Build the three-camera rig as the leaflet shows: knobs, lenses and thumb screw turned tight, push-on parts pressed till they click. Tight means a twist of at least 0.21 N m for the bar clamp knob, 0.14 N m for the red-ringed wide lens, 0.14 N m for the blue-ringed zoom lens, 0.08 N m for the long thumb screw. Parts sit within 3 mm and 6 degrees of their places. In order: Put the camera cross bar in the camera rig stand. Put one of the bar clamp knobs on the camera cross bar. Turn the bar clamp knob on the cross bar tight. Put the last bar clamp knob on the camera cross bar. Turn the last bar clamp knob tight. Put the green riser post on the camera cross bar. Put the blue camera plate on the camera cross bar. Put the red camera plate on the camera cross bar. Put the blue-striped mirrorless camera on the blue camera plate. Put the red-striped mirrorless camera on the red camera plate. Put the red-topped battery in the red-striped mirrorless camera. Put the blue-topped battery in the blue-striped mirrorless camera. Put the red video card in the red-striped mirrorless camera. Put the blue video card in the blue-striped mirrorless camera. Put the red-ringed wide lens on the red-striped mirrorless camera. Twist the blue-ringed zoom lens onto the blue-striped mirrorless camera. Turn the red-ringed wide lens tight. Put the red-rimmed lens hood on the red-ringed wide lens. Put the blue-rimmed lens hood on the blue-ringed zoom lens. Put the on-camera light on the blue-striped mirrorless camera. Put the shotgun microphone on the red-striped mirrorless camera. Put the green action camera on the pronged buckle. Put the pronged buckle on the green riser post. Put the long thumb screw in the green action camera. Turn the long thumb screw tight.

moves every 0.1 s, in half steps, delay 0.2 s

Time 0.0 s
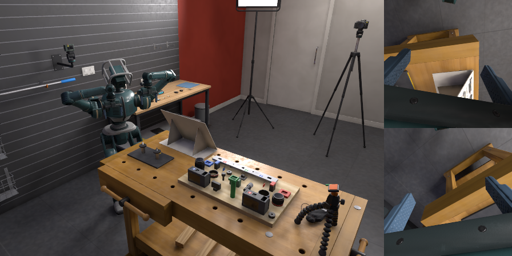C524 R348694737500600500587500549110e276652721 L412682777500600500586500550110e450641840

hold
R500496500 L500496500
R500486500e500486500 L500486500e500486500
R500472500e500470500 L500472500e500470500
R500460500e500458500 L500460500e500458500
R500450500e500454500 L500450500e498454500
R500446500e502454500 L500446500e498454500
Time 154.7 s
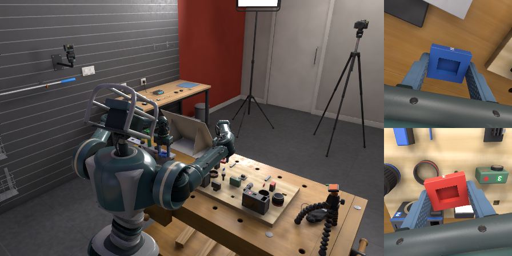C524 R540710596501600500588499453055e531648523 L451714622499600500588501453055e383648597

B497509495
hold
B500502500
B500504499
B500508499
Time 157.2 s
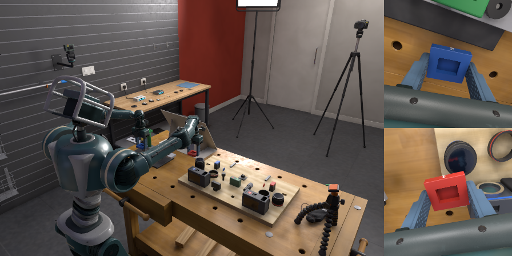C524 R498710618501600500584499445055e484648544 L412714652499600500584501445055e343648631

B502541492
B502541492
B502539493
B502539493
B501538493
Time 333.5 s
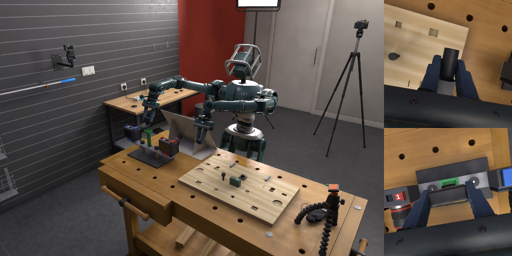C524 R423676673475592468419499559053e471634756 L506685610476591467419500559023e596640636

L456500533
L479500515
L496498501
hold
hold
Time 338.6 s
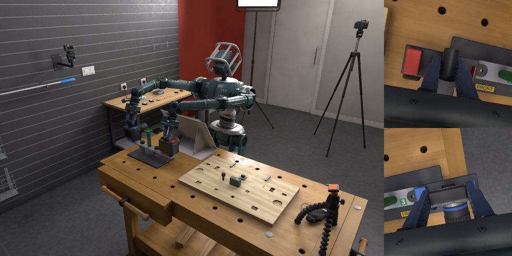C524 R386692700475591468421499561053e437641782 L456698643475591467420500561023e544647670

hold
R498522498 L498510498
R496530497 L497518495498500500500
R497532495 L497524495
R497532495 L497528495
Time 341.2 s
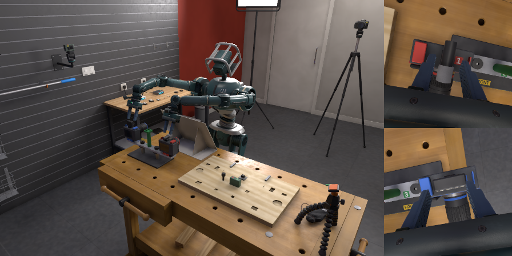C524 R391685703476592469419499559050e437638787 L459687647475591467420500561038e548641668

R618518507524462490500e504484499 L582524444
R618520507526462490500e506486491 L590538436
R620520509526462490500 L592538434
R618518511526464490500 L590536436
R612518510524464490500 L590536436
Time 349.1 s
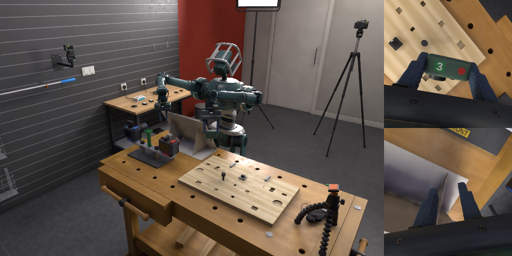C524 R447690703499600500400499502032e440632779 L527669600500591459400500502061e594633651

B504519559
B505520565
B505522572
B505524577
B505525580
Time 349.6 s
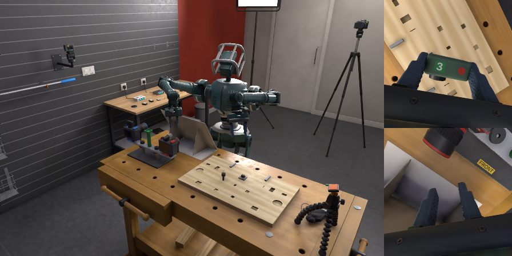C524 R469690674499600500402499482032e446632749 L568669589508591460402500482061e621633652

B506526583
B506526584
B505526583
B505525582
B505524578
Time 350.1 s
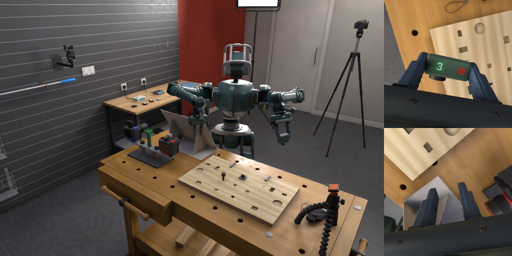C524 R510690640499600500411499454032e466632706 L630669588519591464411500454061e661633664

B505523576
B505521568
B505519561
B504517554
B503514545
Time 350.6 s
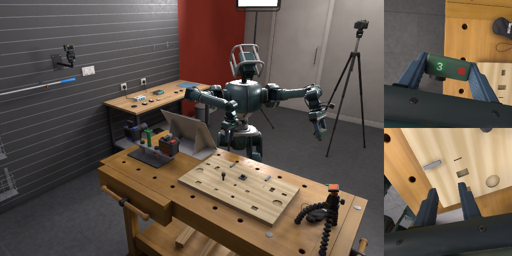C524 R556690622499600500427499431032e497632673 L685669604528591470427500432061e696633686

B503511537
B502508526
B501505516
hold
hold
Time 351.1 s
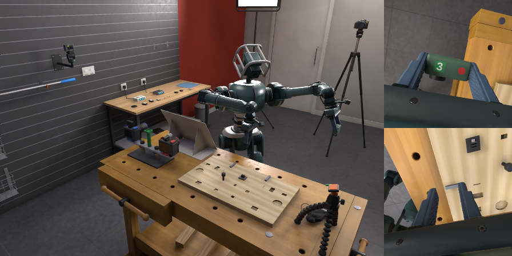C524 R580690617499600500437499422032e517632658 L711669617532591474437500423061e712633702

hold
hold
hold
hold
hold
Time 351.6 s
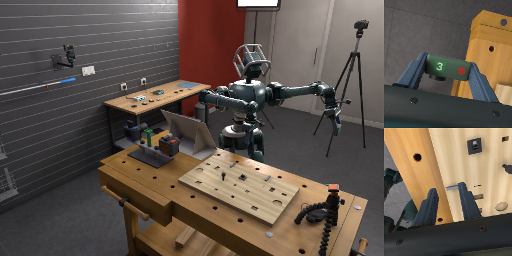C524 R581690617499600500438499422032e518632657 L711669618532591474437500422061e712633703

R495516491
R491534480
R483562465
R477584452
R473596445
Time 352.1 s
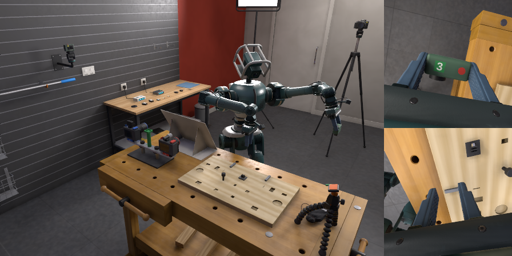C524 R579697613499600500438499422032e519636656 L712669618532591474437500422061e713633703

R473596443
R474592445
R478590450500502500500
R484578463
R491564478
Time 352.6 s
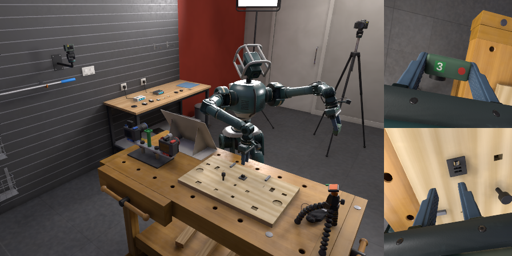C524 R573719601499600500438500422032e522646652 L712669618532591474437500422061e713633703

R497538491
R498514498498500500500
hold
hold
hold
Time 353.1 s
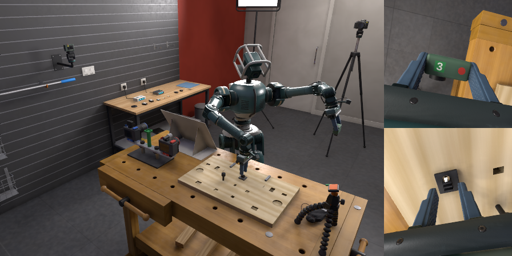C524 R571730596499600500437500422032e525654651 L712669618532591474437500422061e713633703

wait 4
R498514502
R498530502e507508497
R498536502
R502530500
R502518500
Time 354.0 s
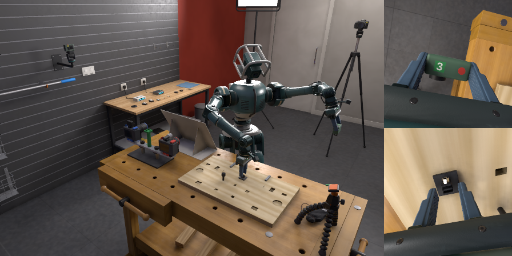C524 R571734597499600500437499422032e525655651 L712669618532591474437500422061e713633703

hold
hold
R500500500500500500468
hold
hold
hold
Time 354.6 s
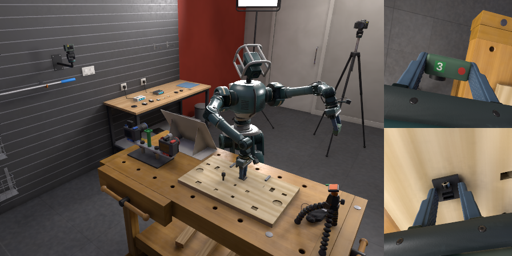C524 R571737597499600500437499422027e526657650 L712669618532591474437500422061e713633703

hold
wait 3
R500486500
R498470500
R494446499500498500500
R486430500500494500500
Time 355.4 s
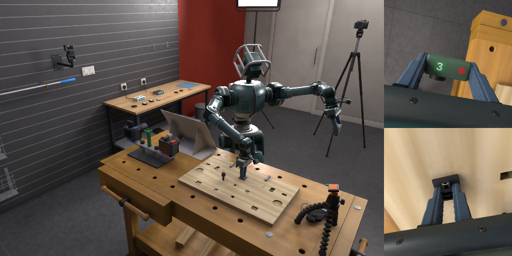C524 R571736597499600500437499422016e526656650 L712669618532591474437500422061e713633703

R464420500500488500500
R441418501500480500500
R427416498500476500500
R423416498502474500500
R423416500502472500500
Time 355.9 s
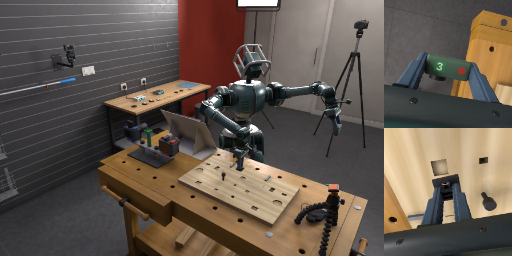C524 R564719596499600499444499417016e519648653 L712669618532591474437500422061e713633703

R421416499500472500500
R421416497500472500500
R421418497500474502500e474470524
R421416497500472502500
R425420498502474500500
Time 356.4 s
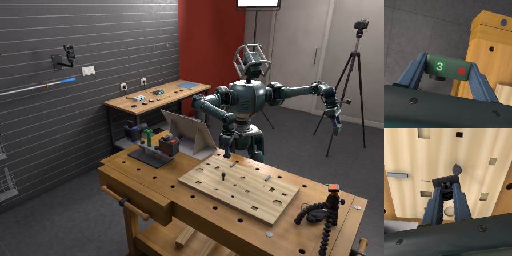C524 R544697596500600500466499406016e507641660 L712669618532591474437500422061e713633703

R439436500502478500500
R458458499500486502500
R480478499500492502500
R494492499
hold
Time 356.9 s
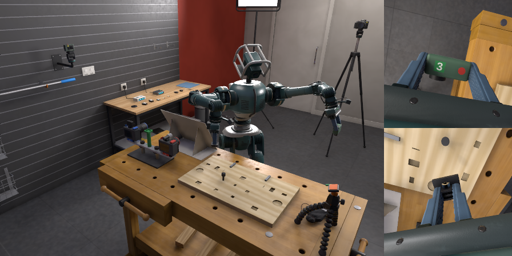C524 R527679595499600500486500401016e503636665 L712669618532591474437500422061e713633703

R500500500
B500500499
B498496493
B495490480
B491484465
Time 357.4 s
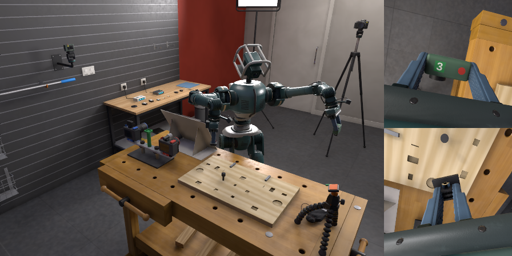C524 R526678595499600500487500401016e503635665 L711669618532591474437500422061e713633703

B487478452
B483473441
B481469432
B479467427
B479465425
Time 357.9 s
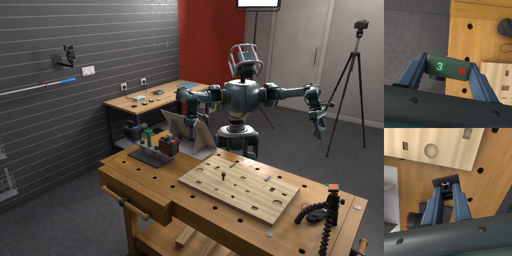C524 R485678616499600500469500405016e475635689 L672670604527591469424500435061e688633687

B479466427
B481468430
B483472438
B485476447
B489482460
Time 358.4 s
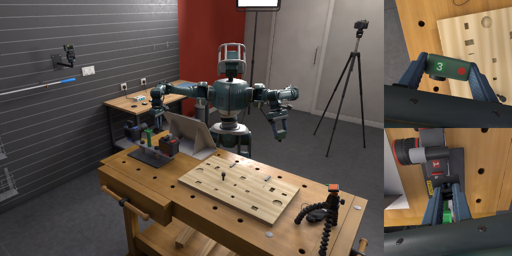C524 R439678653499600500447500415016e449635723 L617669598519591464411501455061e657633676

B493488474
B497494487
hold
hold
hold
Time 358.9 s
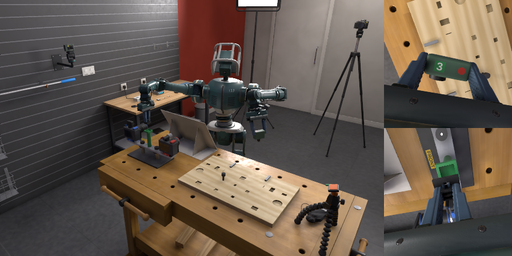C524 R422678674499600500438500421016e437635746 L593669599515591462406501465061e637633672

hold
hold
R500516500
R502534498
R500550498
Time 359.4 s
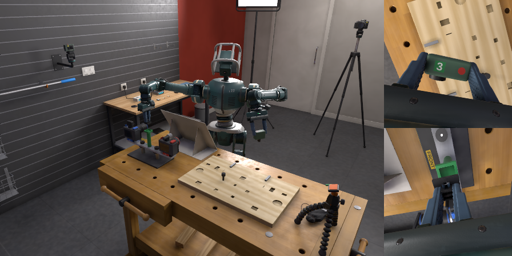C524 R422678673499600500438500421016e437635745 L594669599515591462406500465061e638633672

R500554498
R500536500
hold
R502502500
hold
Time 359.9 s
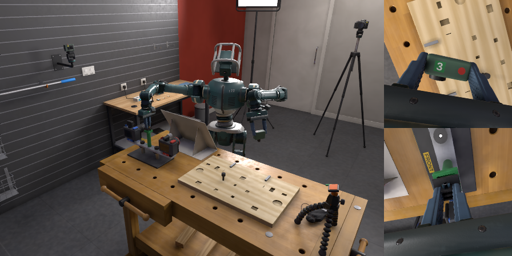C524 R422689673499600501438500421016e436639746 L593669599515591462406500465061e637633672

hold
R500500498
R501502496
hold
hold
hold
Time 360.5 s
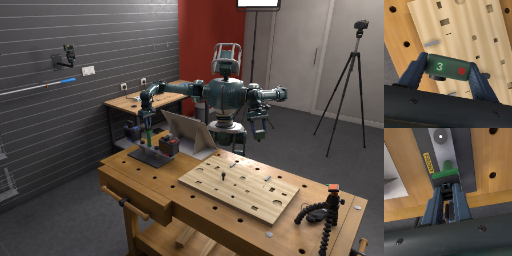C524 R423689673499600501438500421016e436640746 L594669599515591462406500465061e637633672

R502500502498498498500
R502502502
R500508502
R500514500
R500512500
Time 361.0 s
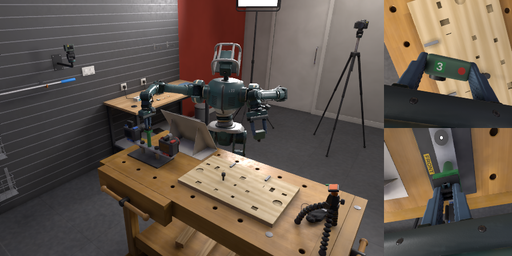C524 R423690673500600500439500421016e436640746 L593669599515591462406500465061e637633672

hold
hold
R500512500
R500520500
R500526502
R500530502
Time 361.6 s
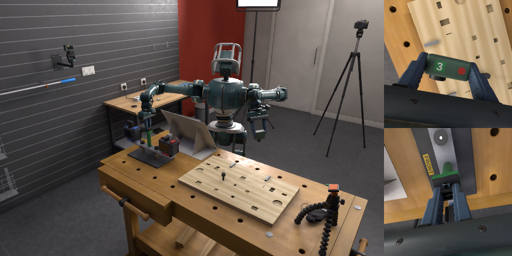C524 R423691673500600500439499421016e435641746 L594669599515591462406500465061e637633672

R500530502
R500528502
R500514502
R500500502
R502496502
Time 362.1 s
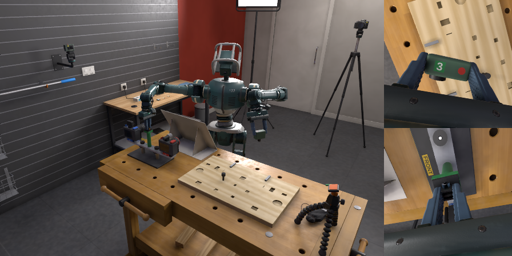C524 R423692673499600499439499421016e435641747 L594669599515591462406500465061e637633672

R502492502
hold
hold
R502492500502500500514
hold
hold
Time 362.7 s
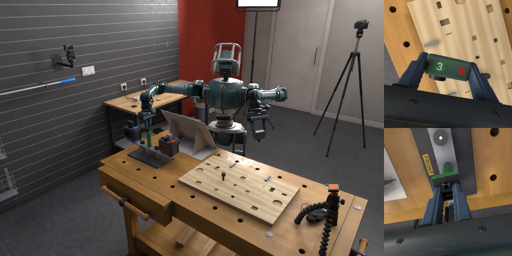C524 R423692673500600500439499421016e435641747 L593669599515591462406500465061e637633672

R500500502
R498498500
R498486502
R500466502
R500440512
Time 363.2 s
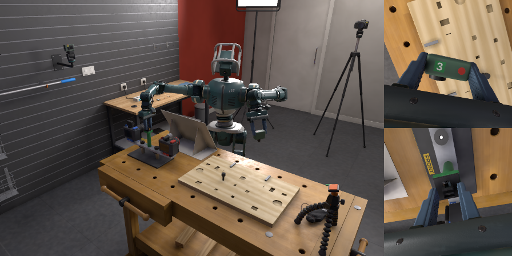C524 R423690673500600500439500421030e436640746 L593669599515591462406500465061e637633672

R498422524
R495414546e496468534
R494416560e494470548
R497434556
R498458538
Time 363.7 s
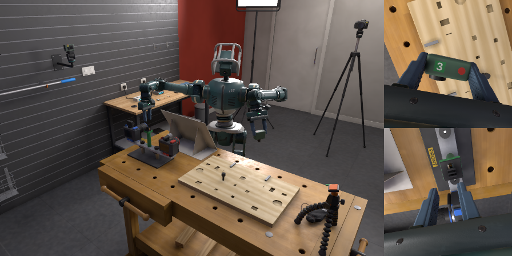C524 R422675678499600500439500421030e436635750 L594669599515591462406500465061e637633672

R499480518
hold
hold
hold
hold
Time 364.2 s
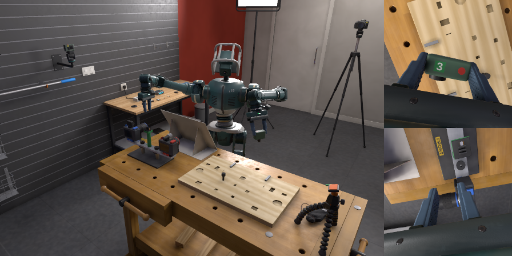C524 R422664686500600500439500421030e435632756 L594669599515591462406500465061e637633672

hold
R500502498
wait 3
B500500498
B500499492
B499498482
B499496471
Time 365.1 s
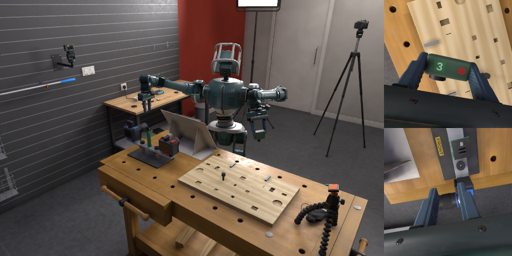C524 R422665687500600500439500421030e434632757 L593669599515591462406500465061e636633671

R498500502 B498495461
B498493452
B497492444
B497491437
B497491432
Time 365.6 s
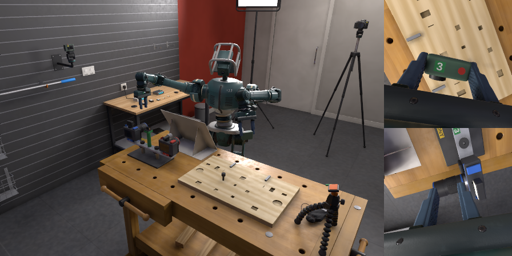C524 R410665708500600501429500430030e431632778 L568669598509591460403500478061e618633663

B497490425
B496489421
B496488418
B496488415
B496489416
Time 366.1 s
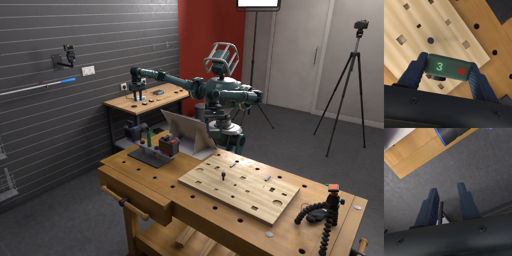C524 R394665753500600501413500451030e434632817 L519670607499591459400500504061e583633656

B496489416
B496489418
B496489421
B496489426
B497490431
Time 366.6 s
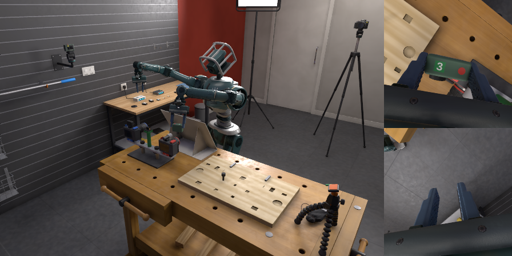C524 R391665804500600500403500476030e445632851 L471669629488591461405500531061e551633658

B497491438
B497493445
B498494454
B499495463
B499496472
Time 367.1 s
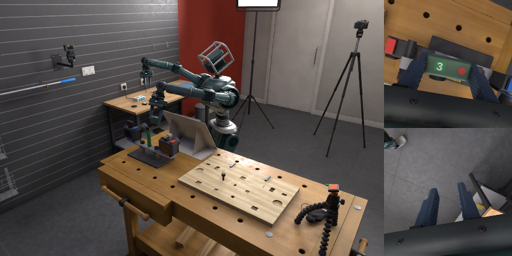C524 R400665848500600500400500500030e464632880 L436669659479591465415501553061e521633668

B499497482
hold
hold
hold
hold
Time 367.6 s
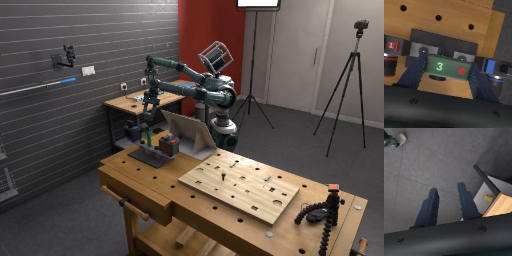C524 R407665864500600500400500509030e473632890 L425669672476591467420500560061e510633674

hold
hold
hold
hold
L493512495
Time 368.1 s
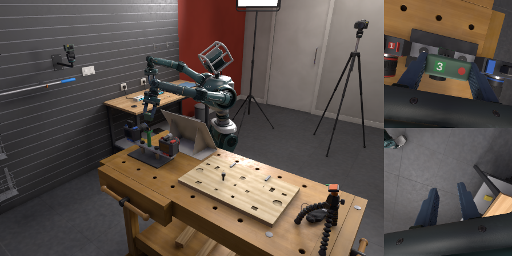C524 R407665863500600501400500509030e472632890 L425669672476591467420500560061e510633673

L487524492
L489532492
L497528495
L500516498
hold
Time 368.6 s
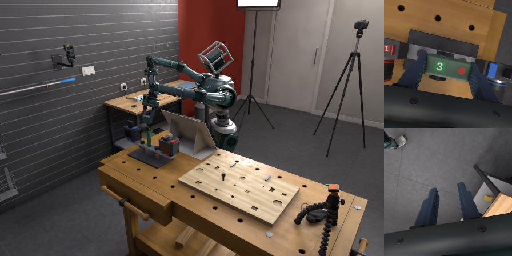C524 R406665863500600501400500509030e472632890 L423674670476591467420500560061e509635674

hold
L500502500
L500504500
L500510498502498500500
L500514500
L500512500
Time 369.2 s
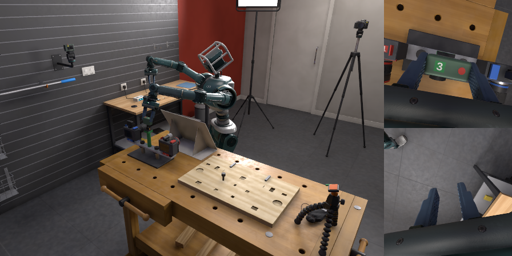C524 R407665863500600501400500509030e472632890 L423676670476591467420500560061e509636673

hold
hold
hold
L500508500
L500516500
L500516500
